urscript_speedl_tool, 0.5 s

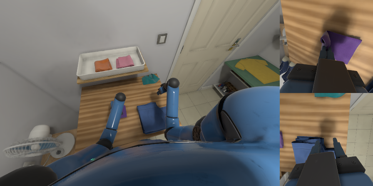R 185 686 455, -15 94 31, 91 0 42, 45. L -229 782 337, -40 91 -1, 89 39 24, 6. Base. Camera 1629, 0 84 55, 100 0 0

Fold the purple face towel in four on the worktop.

speedl(in_tool([0.000, 0.000, 0.000, 0.00, 0.00, 0.00]), a=5) # right
rq_move(134) # right
speedl(in_tool([-0.001, 0.051, 0.008, 0.26, 0.01, 0.02]), a=5) # left
rq_move(246) # left
set_base([0.000, 0.000, 0.000])
